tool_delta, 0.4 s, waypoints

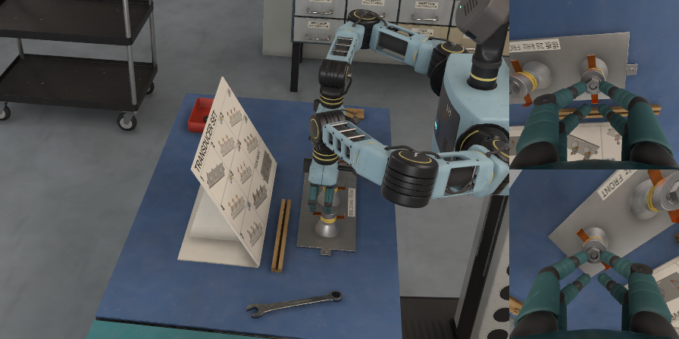R 214 1079 1637, 0 100 0, -71 0 -70, 15, tips 19 -15 132, 19 16 132, -19 13 131, -19 -13 131. L 178 1080 1387, 0 100 0, -19 0 -98, 15, tips 19 14 131, 19 -17 131, -19 -12 131, -19 14 131. Base. Camera 1164, 1 58 82, 100 -2 0

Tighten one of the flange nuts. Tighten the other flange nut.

R505488501500500582485t500507497i500488495m500491496r500509496 L505487500500500584485t500493497i500513495m500510496r500491496 B500500500
